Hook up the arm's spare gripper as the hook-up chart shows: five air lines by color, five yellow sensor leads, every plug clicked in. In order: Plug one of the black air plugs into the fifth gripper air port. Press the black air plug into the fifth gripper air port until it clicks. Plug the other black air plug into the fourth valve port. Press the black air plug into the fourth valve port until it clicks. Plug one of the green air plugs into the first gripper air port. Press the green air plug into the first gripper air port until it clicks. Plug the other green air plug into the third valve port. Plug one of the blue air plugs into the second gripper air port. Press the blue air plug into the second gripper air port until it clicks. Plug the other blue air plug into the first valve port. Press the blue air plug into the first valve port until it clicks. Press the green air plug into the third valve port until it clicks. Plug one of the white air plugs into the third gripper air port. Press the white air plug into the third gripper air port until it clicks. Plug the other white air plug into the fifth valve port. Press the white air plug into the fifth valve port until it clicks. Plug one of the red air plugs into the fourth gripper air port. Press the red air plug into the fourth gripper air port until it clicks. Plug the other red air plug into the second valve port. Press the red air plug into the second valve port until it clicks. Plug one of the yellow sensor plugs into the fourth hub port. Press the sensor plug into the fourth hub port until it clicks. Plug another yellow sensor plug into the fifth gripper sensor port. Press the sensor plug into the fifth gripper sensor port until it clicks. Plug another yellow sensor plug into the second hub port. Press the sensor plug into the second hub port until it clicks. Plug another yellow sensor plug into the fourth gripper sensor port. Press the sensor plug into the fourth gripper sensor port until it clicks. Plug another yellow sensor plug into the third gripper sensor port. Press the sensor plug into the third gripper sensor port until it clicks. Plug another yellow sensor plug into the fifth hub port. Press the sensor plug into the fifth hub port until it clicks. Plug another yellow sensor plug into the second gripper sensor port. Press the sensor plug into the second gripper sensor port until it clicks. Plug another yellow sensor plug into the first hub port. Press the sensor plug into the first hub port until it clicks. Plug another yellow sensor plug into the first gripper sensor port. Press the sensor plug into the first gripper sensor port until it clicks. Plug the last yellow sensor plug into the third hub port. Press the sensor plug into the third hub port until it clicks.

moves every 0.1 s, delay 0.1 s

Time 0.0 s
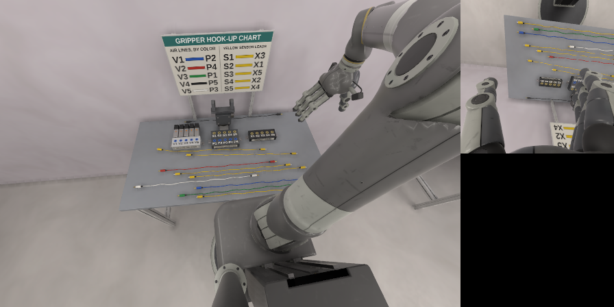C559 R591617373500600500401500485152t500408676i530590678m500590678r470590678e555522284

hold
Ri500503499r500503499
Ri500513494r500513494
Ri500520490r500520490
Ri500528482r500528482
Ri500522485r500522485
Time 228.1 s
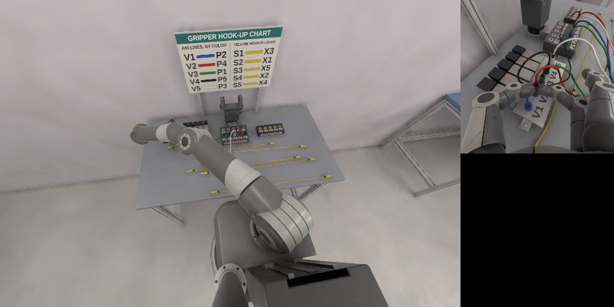C559 R436707409570557543553499415004t500483660i530594676m500511662r470594677e468626339

Rt500519487m500472480
Rt500520486m500470478
R499501499501500500500
R498502499502500500500
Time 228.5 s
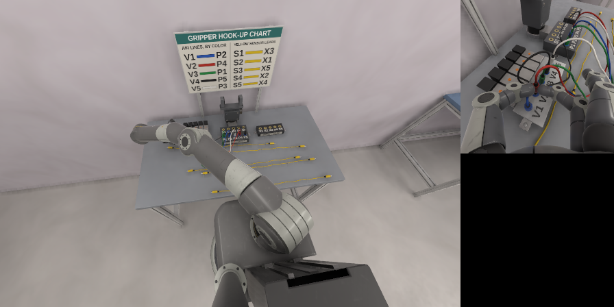C559 R436707409570557543553499415004t500483660i530594676m500511662r470594676e468626339

R498503498
R499505498
R499506499
R499507499
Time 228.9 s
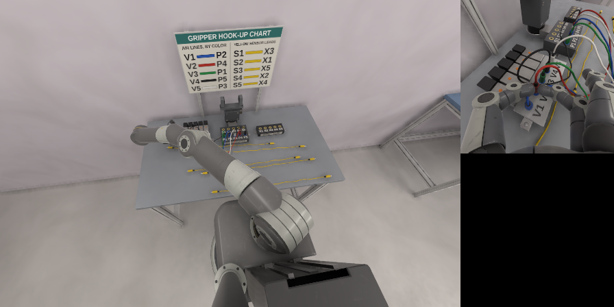C559 R436708409570556544553501415004t500483660i530594676m500511662r470594676e468628338

R500508499
R500507499
hold
R500505499500500500500
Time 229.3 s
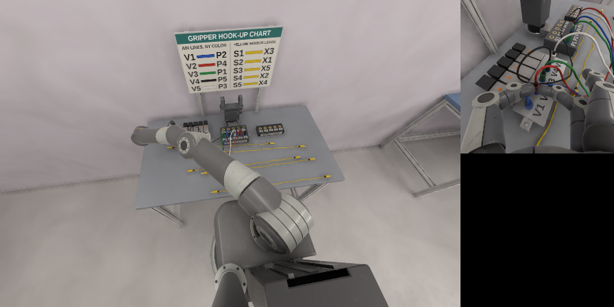C559 R435709409570556544553501415004t500483660i530594676m500511662r470594676e467629337

hold
hold
R500502499i500501500m500471479
R500500499499500501500t500514490i500510495m500480485r500509495
R501500500498500502500t500502495i500520489m500497494r500520489
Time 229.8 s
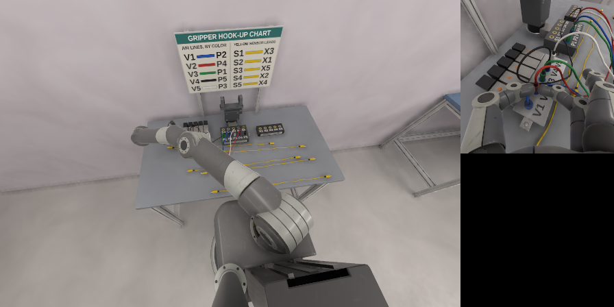C559 R436709409570557544553501415004t500483660i530595676m500511662r470594676e467629337

R502500501496500504500t500495498i500522486m500508498r500521488
R503499502492500507500t500494498i500516489m500510499r500516489
R504498503490500509500t500493500i500514489m500511501r500514489
R505498503492500508500i500509493m500505501
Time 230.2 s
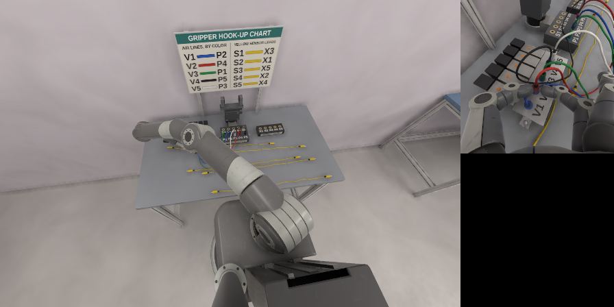C559 R437709410564566539553498415015t500480658i530617663m500518660r470616664e472624342

R503499502494500506500t500496499m500501500
R501499501t500499500
R501499501t500501500
hold
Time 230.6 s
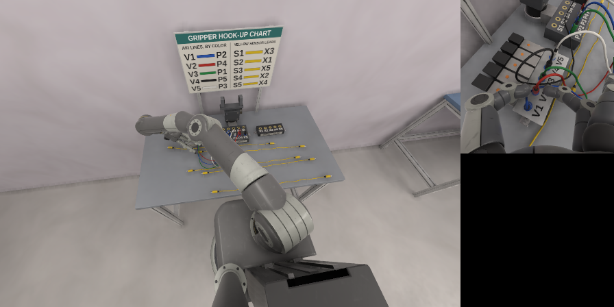C559 R437709410560573534553496415021t500476657i530625657m500521660r470624657e478619347

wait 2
Rt500504500m500496500
R499500500t500505500m500495500
Rm500495500
Rt500504500m500495500
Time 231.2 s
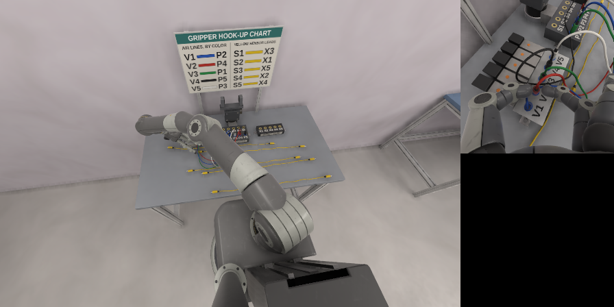C559 R437709410560573534553496415013t500480658i530625657m500517660r470625657e477619347

Rt500503500m500495500
Rt500498500m500495500
R500501500t500504497i500497503m500491495r500497502
R500502500t500511493i500493506m500482488r500493506
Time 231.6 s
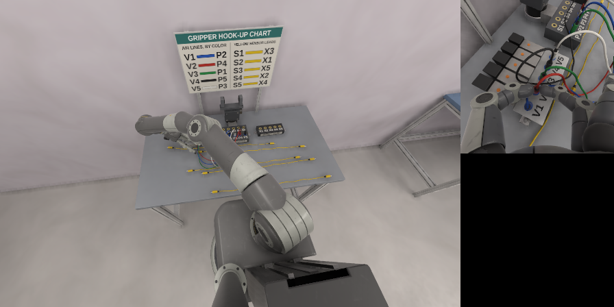C559 R437709410560573534553496415009t500482658i530625657m500514661r470625657e477619347

R501504500t500517489i500493506m500476482r500493506
R501507499t500517490i500492506m500475483r500492506
R500510499i500492506r500492506
R500512499t500516491i500492506r500492506
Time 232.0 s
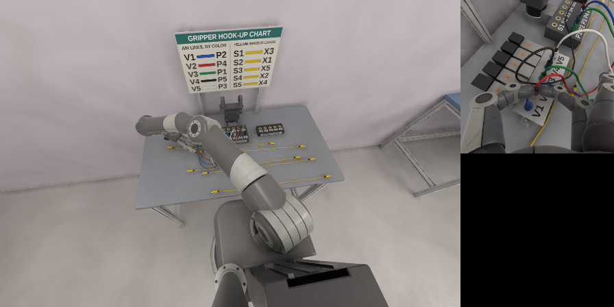C559 R437710411560573534553496415006t500483656i530616664m500512659r470616664e477620347

R501512499i500492505r500492505
Ri500492505r500492505
R501507500499500500500i500492505r500492505
R501504499i500492505r500492505
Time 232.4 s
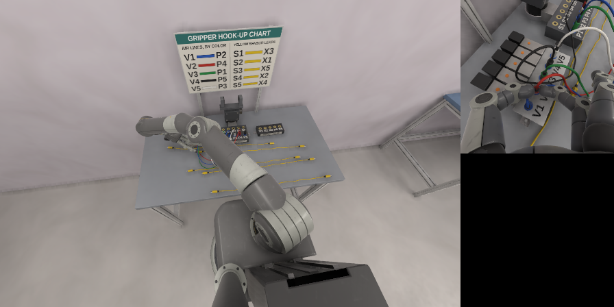C559 R437710411559573535553497416006t500483656i530607670m500513659r470606670e476621347

R501501499i500493504r500492504
R501499500
hold
Rt500517491i500498501m500474483r500497501
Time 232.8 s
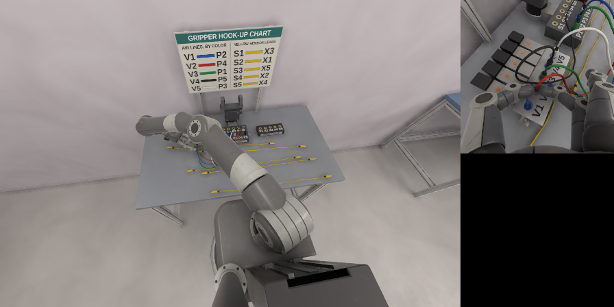C559 R437710410559573534553496416006t500483657i530599675m500512659r470598675e477619347

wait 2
Rt500515491i500501499m500476484r500502499
Rt500507496i500512493m500488492r500514493
Rt500498500i500521487m500502498r500517491
Rt500494501i500521486m500507500r500521487
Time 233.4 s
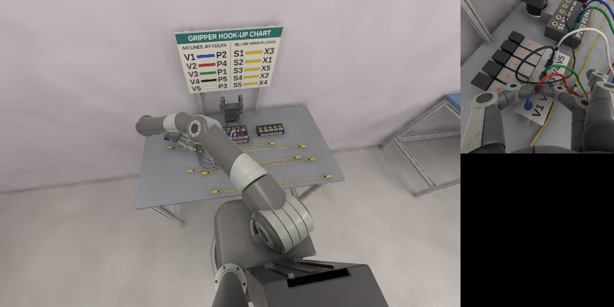C559 R437710410559573534553496416006t500483657i530604672m500513660r470603673e477619347

Rt500493501i500516487m500508500r500516489
Rt500494501i500506494m500507501r500512490
Rt500495501i500505496m500503501r500507494
Ri500503497r500505496
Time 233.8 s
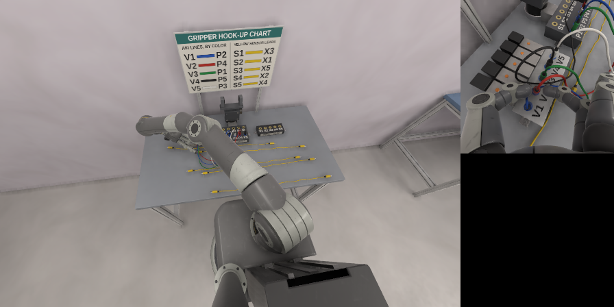C559 R437710410560573534553496416020t500477658i530619662m500521660r470620661e477620347

Rt500499500i500506495m500499500
R500501499t500501500
R499502499t500502500
R499503500i500503497
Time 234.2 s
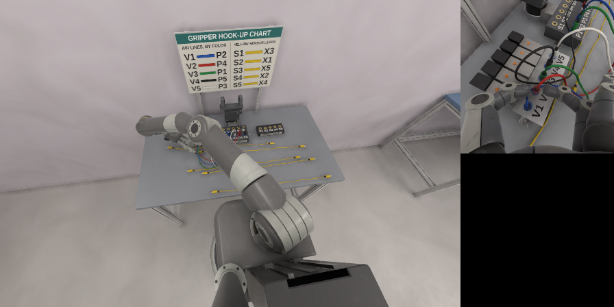C559 R437710410560573534553496416021t500476658i530623659m500521660r470623658e477620347

hold
Rt500501500
Ri500503497
hold
hold
